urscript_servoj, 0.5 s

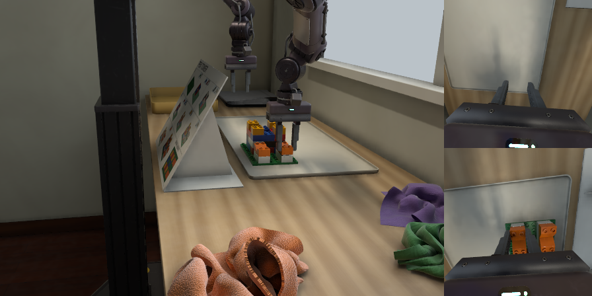R joints 53 34 -100 95 -60 -33 56, 336 -121 53, -1 -1 -100, -100 4 1, 30. L joints 79 78 -122 115 -50 -19 29, 305 346 136, 1 0 -100, -100 3 -1, 40. Torso joints 868. Base. Camera -33 -1217 394, 16 94 -29, 99 -17 1
servoj([0.9192, 0.6020, -1.7429, 1.6550, -1.0422, -0.5679, 0.9834]) # right
rq_move(184) # right
servoj([1.3738, 1.3649, -2.1278, 2.0139, -0.8766, -0.3392, 0.5042]) # left
rq_move(161) # left
set_torso([0.868])
set_base([0.000, 0.000, 0.0000])

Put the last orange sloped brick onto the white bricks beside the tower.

servoj([0.9027, 0.5852, -1.7508, 1.6107, -1.0084, -0.5632, 0.9514]) # right
rq_move(255) # right
servoj([1.3749, 1.3587, -2.1260, 2.0078, -0.8804, -0.3341, 0.5069]) # left
set_base([0.000, 0.000, 0.0001])
